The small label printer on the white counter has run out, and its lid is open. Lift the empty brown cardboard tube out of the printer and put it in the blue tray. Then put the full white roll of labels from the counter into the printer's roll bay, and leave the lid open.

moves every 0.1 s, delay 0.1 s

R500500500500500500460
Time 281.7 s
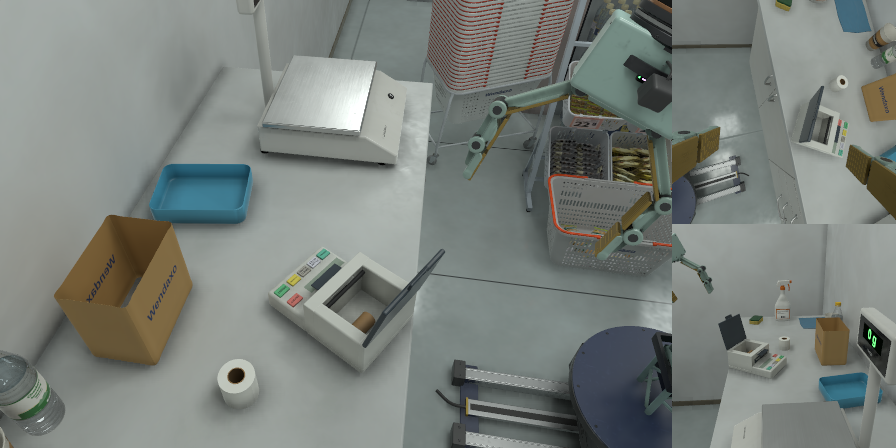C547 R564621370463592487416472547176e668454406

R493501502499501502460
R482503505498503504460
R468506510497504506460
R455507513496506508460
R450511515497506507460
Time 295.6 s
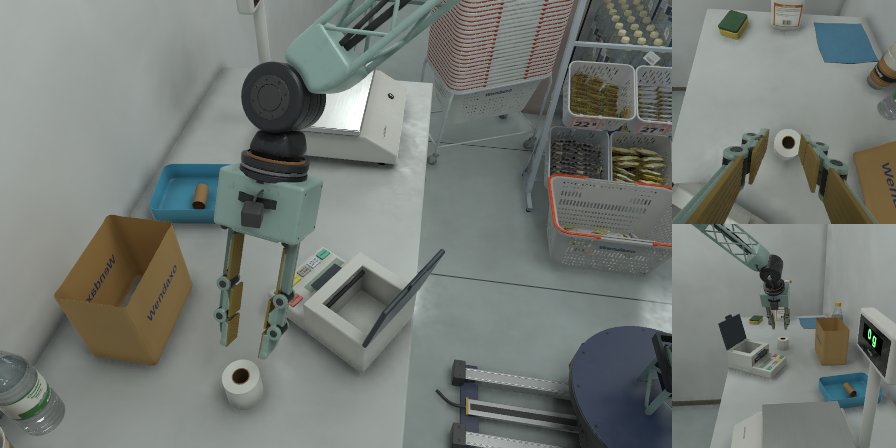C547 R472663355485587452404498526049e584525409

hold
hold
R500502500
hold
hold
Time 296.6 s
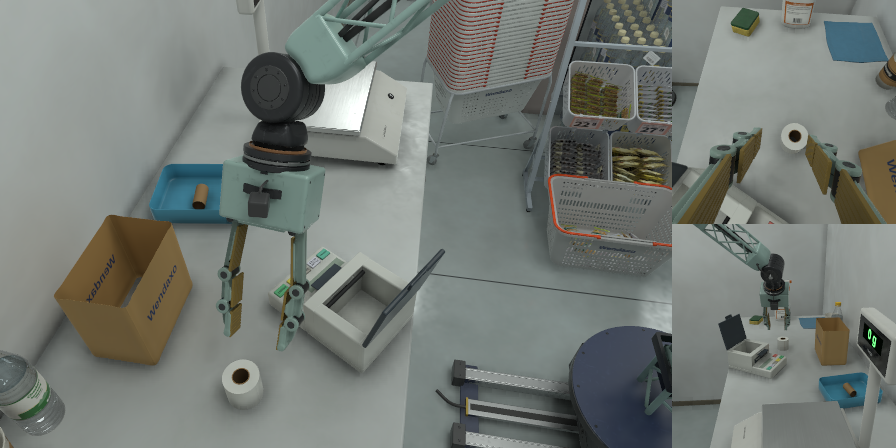C547 R471667355483586452406500533083e582529408

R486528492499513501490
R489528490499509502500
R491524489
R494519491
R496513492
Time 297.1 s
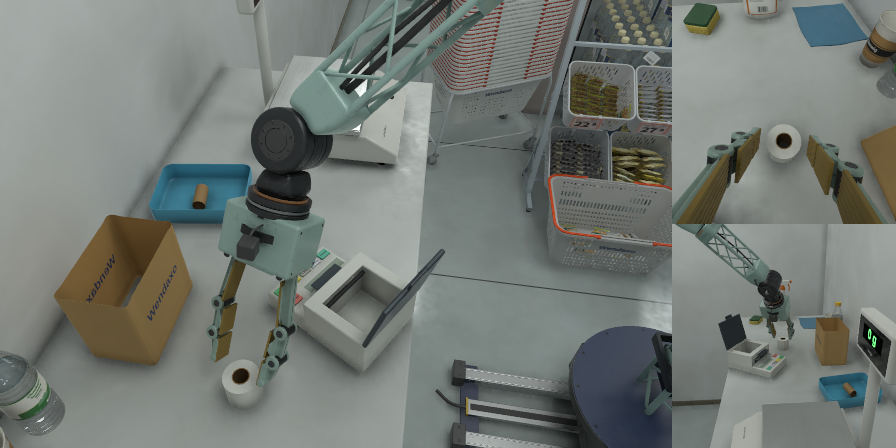C547 R465682350475585453412500548074e578538403

R499505496
R499501499
R500500500
R500501500500500500475
hold
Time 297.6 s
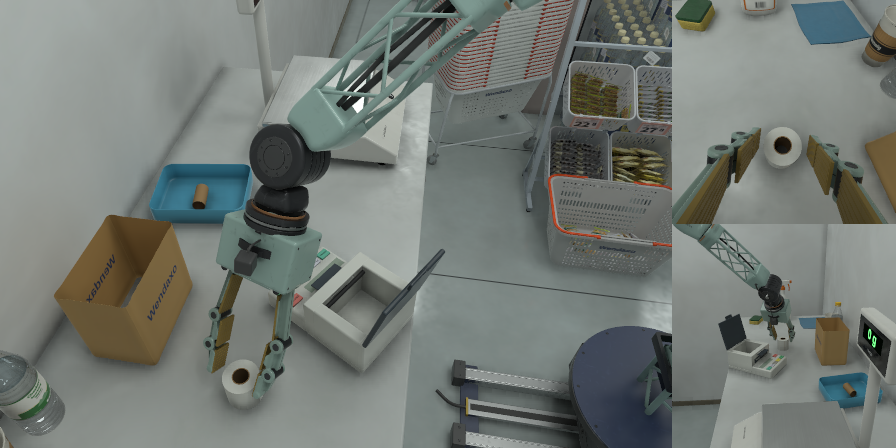C547 R464684349474585453412500548074e577539403

R500500500
hold
hold
hold
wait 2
R500489500
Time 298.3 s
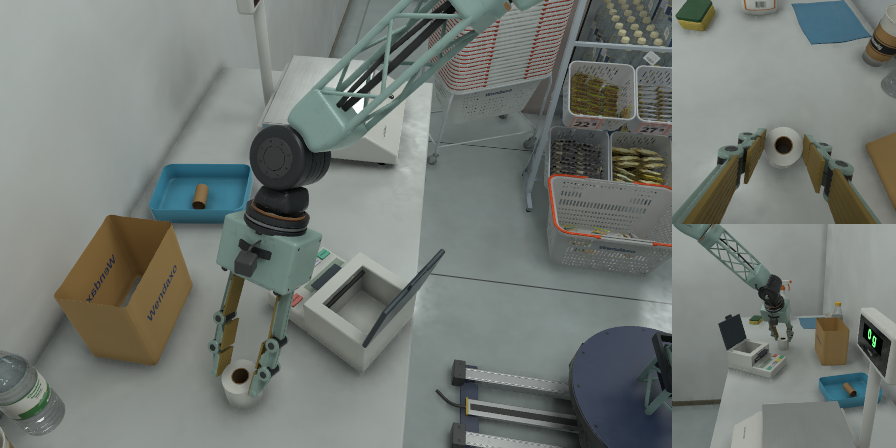C547 R464684349475585453412500548057e577539403

R501477501500499500500
R507465505501494499500
R512460508502489499500
R518464513503485499500
R521471516503483498500
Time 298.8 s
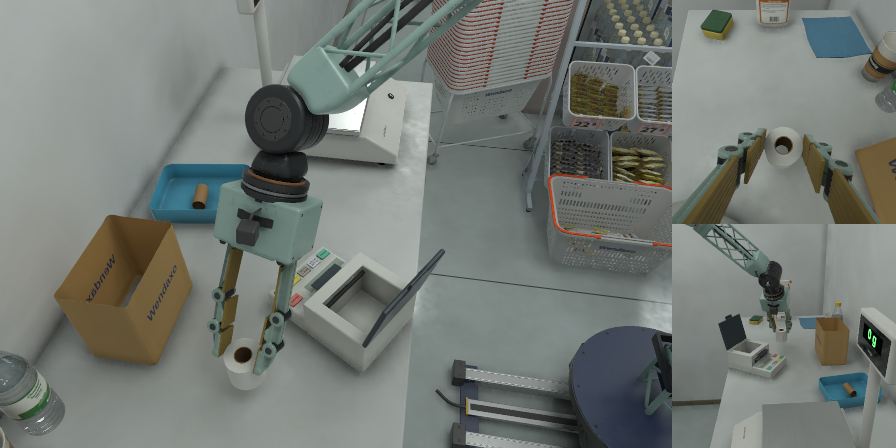C547 R469667352480586453406498535057e582528406

R526477520502482498500
R530477524501481498500
R535477527500481498500
R537479528500481497500
R539483528500481497500
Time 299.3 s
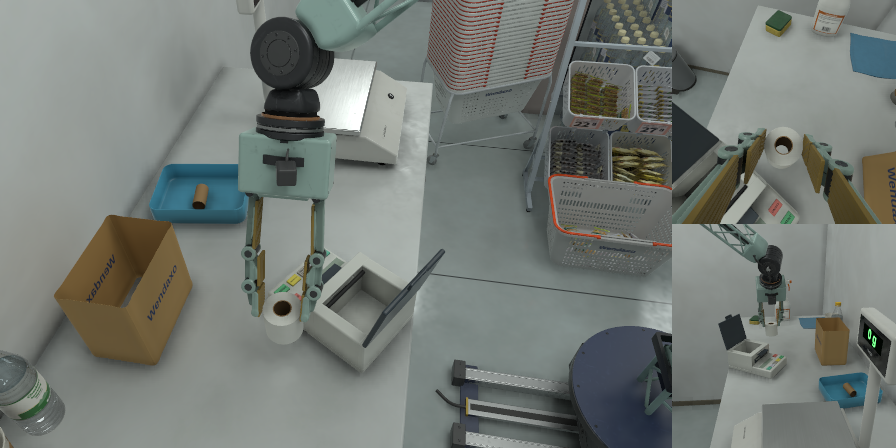C547 R486655365496587451400498503057e588518414

R539486528500481497500
R539492526499481497500
R538497523498481497500
R534507519498484497500
R528515514498487497500
